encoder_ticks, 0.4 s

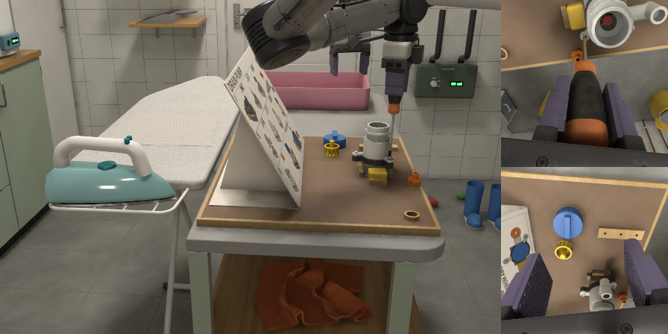R joints 60 41 -77 85 -112 81 75, 560 -260 218, 0 0 -100, -52 -85 0, 70. L joints 54 -1 -89 103 55 -99 125, 309 -123 236, 0 1 -100, 41 -91 -1, 29. Torso joints 601. Base. Camera -378 854 523, 72 -59 -38, -64 -77 -1
2729,2513,1175,3012,775,2968,2896,70,2664,2042,1031,3218,2676,927,3466,29,601,0,0,2048

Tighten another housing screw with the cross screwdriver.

2729,2513,1175,3012,775,2968,2897,70,2673,2043,1016,3215,2682,942,3399,0,601,0,0,2048
